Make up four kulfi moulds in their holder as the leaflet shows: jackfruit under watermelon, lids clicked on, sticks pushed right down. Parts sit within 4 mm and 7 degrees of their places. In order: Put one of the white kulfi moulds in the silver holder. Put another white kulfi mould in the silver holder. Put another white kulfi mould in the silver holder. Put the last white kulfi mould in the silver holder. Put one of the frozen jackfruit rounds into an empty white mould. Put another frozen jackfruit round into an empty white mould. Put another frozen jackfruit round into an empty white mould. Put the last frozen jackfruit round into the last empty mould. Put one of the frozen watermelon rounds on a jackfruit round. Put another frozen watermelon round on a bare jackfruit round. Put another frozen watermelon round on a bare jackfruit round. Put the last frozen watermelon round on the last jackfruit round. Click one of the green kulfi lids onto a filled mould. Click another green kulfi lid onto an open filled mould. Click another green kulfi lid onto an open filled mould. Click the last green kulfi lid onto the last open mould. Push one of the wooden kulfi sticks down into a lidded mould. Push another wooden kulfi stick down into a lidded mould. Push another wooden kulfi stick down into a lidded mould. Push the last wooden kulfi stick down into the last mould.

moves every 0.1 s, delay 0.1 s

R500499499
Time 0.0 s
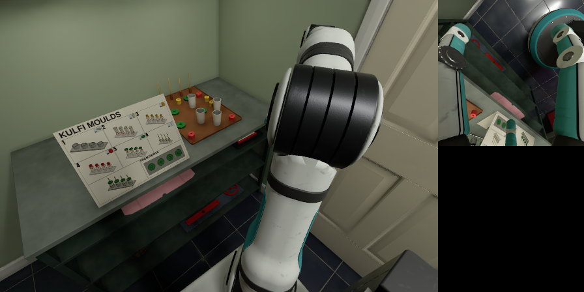C544 R562606392500600500418500443158t500410647i585472647m553573647r447573647l415472647e526534297

R496499498t500504500i496501500m498497500r502497500l504501500
R489499497t500507500i493502500m496494500r504494500l507502500
R476499494t500510500i491503500m494492500r506492500l509503500
R462498489t500510500i491503500m494492500r506492500l509503500
R452498486t500508500i490503500m494492500r506492500l510503500
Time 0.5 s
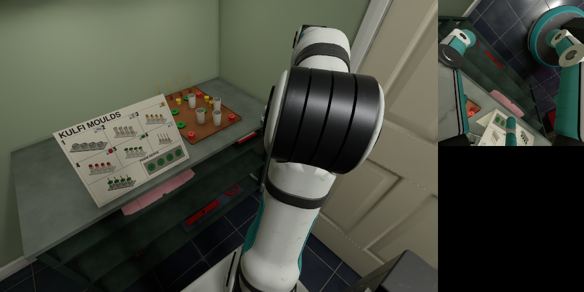C544 R555606390500600500418500443145t500419647i577475647m547565647r453565647l423475647e525533294

R449498486t500506500i490503500m494492500r506492500l510503500
R448499486t500505500i490504500m494491500r506491500l510504500
R447500486t500506500i490504500m494491500r506491500l510504500
R449500486t500507500i490504500m494491500r506491500l510504500
R452500487t500508500i490503500m493491500r507491500l510503500
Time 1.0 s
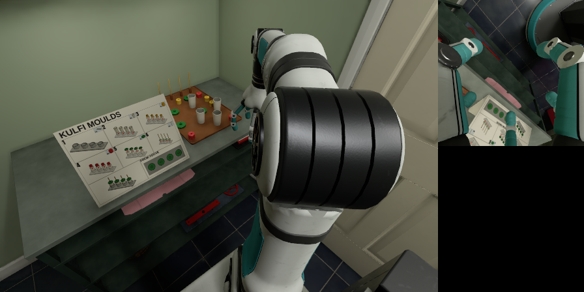C544 R526605383501600500418501443117t500430647i562480647m538552647r462552647l438480647e520532282

R461501490t500508500i489503500m493491500r507491500l511503500
R474501494t500508500i489503500m493491500r507491500l511503500
R487500497t500508500i489504500m493491500r507491500l511504500
Rt500508500i489504500m493491500r507491500l511504500
Rt500509500i489504500m493490500r507490500l511504500
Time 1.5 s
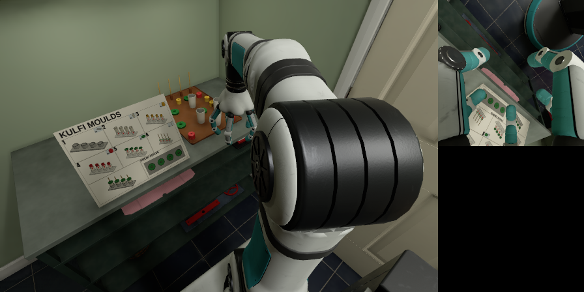C544 R511606379500600500418500443083t500444647i544486647m527538647r473538647l456486647e520532278

R501500500t500510500i494502500m497495500r503495500l506502500
Rt500511500i494502500m497495500r503495500l506502500
Rt500511500i496501500m497496500r503496500l504501500 B502498500
Rt500506500 B506494501
Rt500506500 B513487502
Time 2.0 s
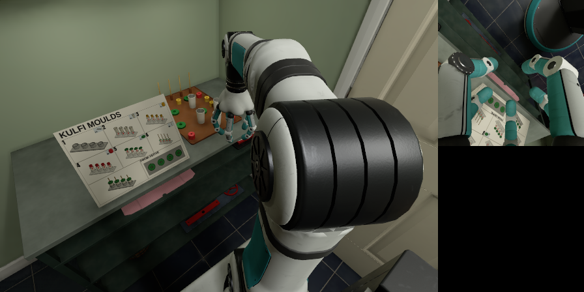C543 R511606379500600500418500443059t500460647i535489647m522529647r478529647l465489647e520532279

Rt500504499i495501499m497497499r503497499l505501499 B520479503
Rt500508497i490503496m494492496r506492496l510503496 B526472505
Rt500502500i500500499m501501500r499501500l500500499 B532467506
Ri503499501l497499501 B537462506
B541458506
